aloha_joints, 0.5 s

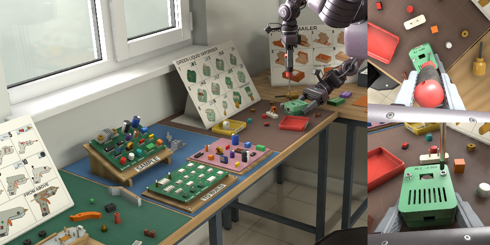R joints 61 46 -121 85 13 25 -125, 454 -68 758, 20 87 -45, 97 -23 -1, 66. L joints 117 -3 -126 85 -54 30 49, 487 -38 954, -1 0 -100, 76 -65 0, 33. Torso joints 742. Base. Camera -827 1508 1478, 75 -56 -36, -62 -78 -6
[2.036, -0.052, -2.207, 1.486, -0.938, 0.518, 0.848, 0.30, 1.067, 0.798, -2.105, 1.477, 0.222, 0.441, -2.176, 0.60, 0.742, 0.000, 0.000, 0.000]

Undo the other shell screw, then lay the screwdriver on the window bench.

[2.071, -0.093, -2.269, 1.474, -0.855, 0.568, -0.200, 0.21, 1.063, 0.794, -2.104, 1.471, 0.224, 0.443, -2.176, 0.51, 0.744, 0.000, 0.000, 0.000]
